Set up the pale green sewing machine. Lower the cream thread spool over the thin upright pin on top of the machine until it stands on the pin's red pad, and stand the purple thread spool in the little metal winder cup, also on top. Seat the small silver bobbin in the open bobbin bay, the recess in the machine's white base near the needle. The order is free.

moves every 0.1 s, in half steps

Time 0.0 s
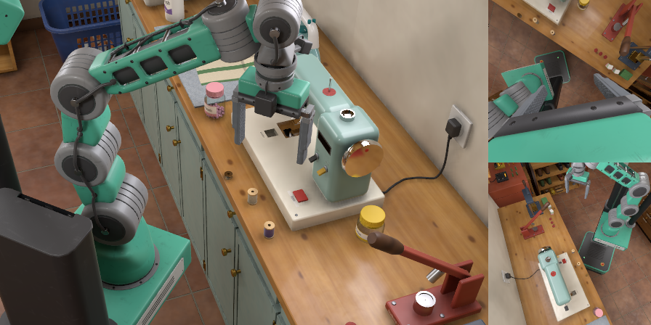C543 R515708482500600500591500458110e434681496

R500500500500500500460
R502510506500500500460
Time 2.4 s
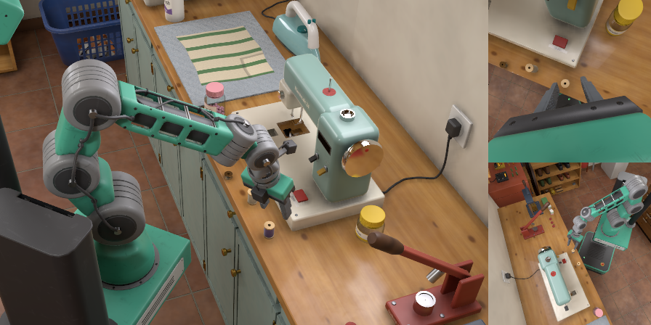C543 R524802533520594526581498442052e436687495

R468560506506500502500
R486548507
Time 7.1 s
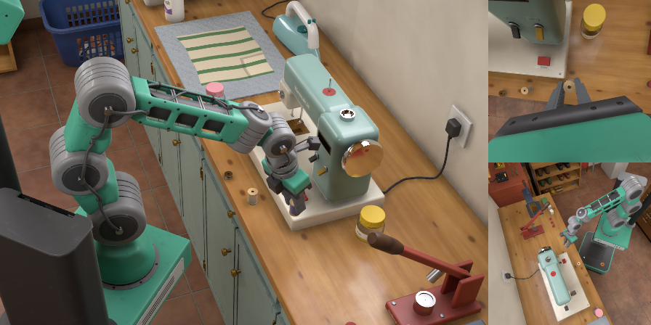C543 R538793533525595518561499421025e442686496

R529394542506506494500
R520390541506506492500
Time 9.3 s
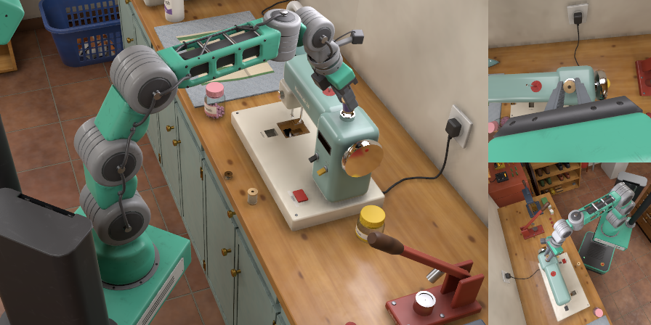C543 R567748570542588524550500413025e458687507

R502514500
R500508500
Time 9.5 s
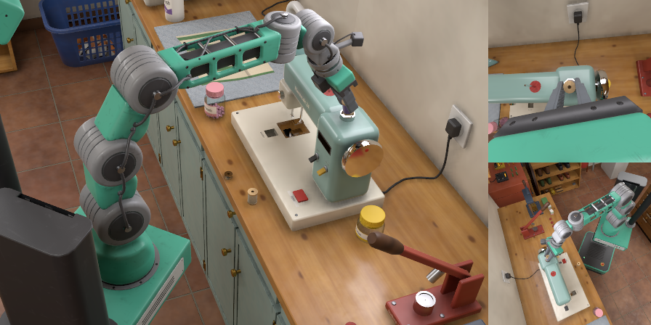C543 R567749570542588524550500413025e458687507

R500508500
R498506500
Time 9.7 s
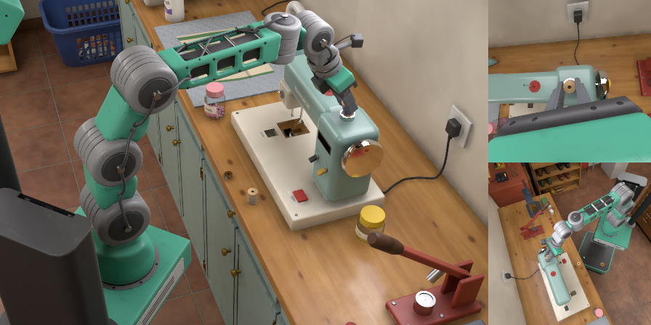C543 R567750570542588524550500413025e458687507

R496504498
R498502498495500510500
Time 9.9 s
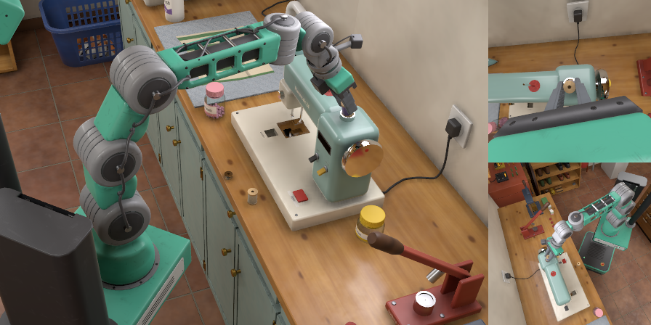C543 R567750570542588524550500413025e458687507

R502502500489500521500
R504506502486500527500
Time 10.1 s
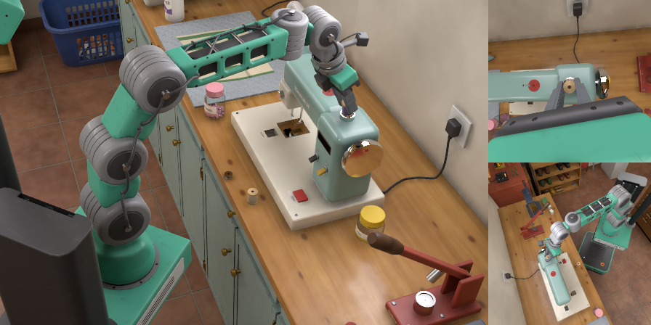C543 R567751570534592520550500413025e462688509

R504508502486500527500
R504510502487500521500
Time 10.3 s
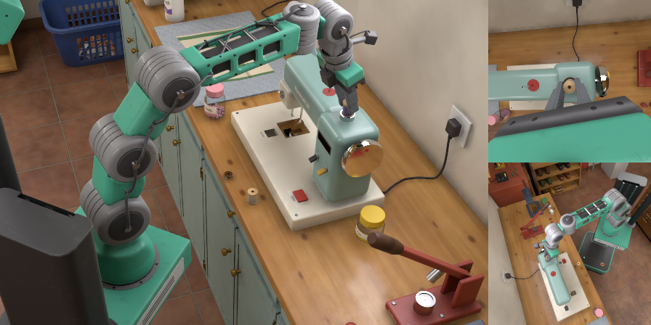C543 R568751570526595515550500413025e468690513

R502514502491500513500
R502512500496500506500
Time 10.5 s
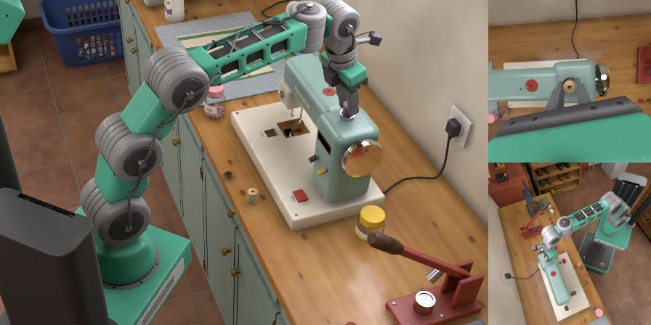C543 R568753570522597512550500413025e472693515

R500506500500500502500
hold
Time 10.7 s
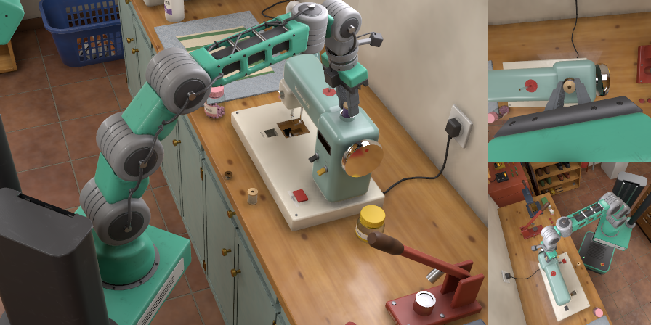C543 R568753570521597513550500413025e473693515

hold
R500500500
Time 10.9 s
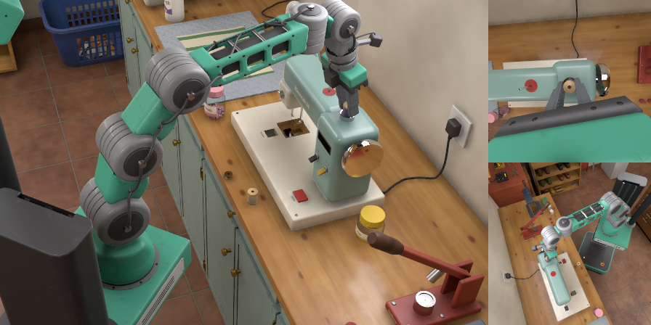C543 R568753570522597513550500413025e473693515

hold
hold
R500500500500500500521
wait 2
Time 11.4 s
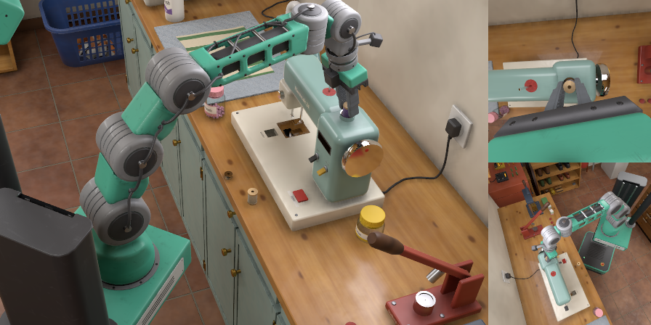C543 R568753570522597513550500413025e473693515

hold
hold
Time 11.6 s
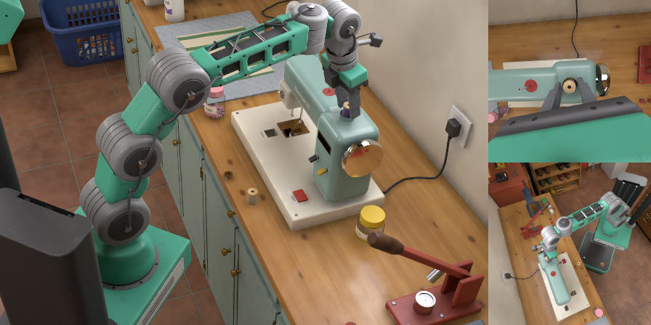C543 R568753570522597513550500413042e473693515

hold
hold
hold
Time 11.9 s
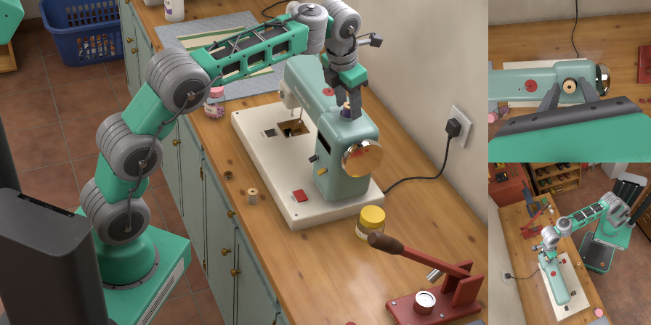C543 R568753570522597513550500413046e473693515

R486490493
R467480482
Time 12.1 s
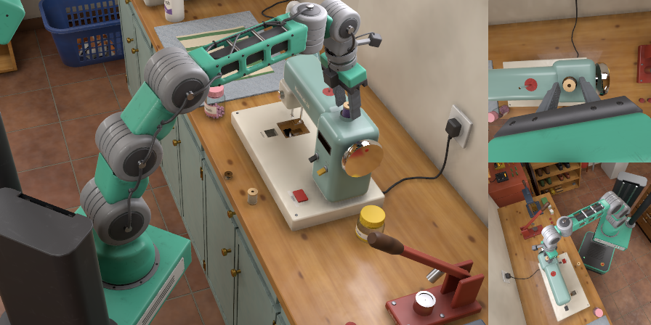C543 R566753570522597513550500413046e472693515

R436476470500498498500
R412482463502494498496
